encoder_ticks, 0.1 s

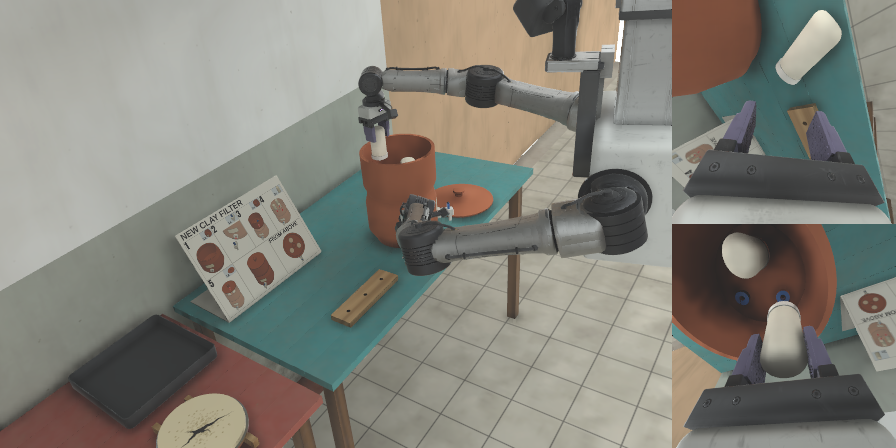R joints 98 25 -94 39 95 -96 -139, 711 -318 380, 0 0 -100, 46 89 0, 46. L joints 76 7 -101 81 58 -49 -59, 568 -115 137, 36 -39 -85, -47 71 -52, 64. Torso joints 351. Base. Camera 83 1254 1086, 40 -76 -51, -91 -38 -14
3167,2333,978,2489,3131,959,465,46,2910,2128,901,2964,2708,1494,1373,64,351,0,0,2048

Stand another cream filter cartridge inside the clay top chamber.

3127,2345,979,2510,3116,1001,364,42,2910,2049,885,2809,2936,1472,1006,64,351,0,0,2048
